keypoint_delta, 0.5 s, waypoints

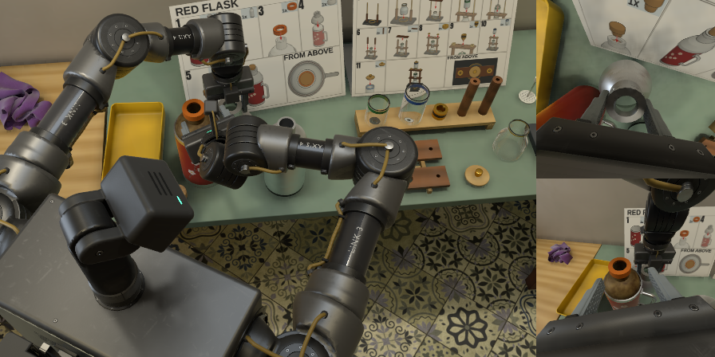R -134 1050 791, -26 46 85, 91 -17 37, 76. L -94 1210 942, 0 100 0, 97 0 26, 58. Base. Camera 1320, 0 85 52, 100 0 0

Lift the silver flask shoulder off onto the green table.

R485489497500476515509507496 L499535499491501498510501504 B500500500
